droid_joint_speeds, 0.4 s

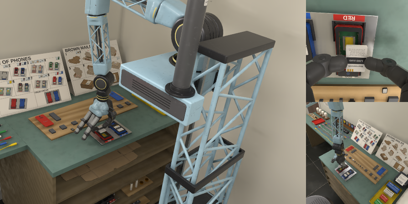R joints -5 75 -4 114 -26 -10 -58, 526 8 56, 1 1 -100, 3 100 1, 26, tips 0 -27 158, 30 118 162, 0 22 160, -30 121 160. Torso joints 848. Camera -554 894 1022, 57 -67 -49, -70 -70 13

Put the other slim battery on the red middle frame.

[0.02, 0.06, -0.04, 0.01, -0.01, -0.08, -0.02, 0.85, 0.000, 0.000, 0.000, 0.000, 0.000, 0.000, 0.000, 0.000, 0.000, 0.000, 0.000, 0.000, 0.000]
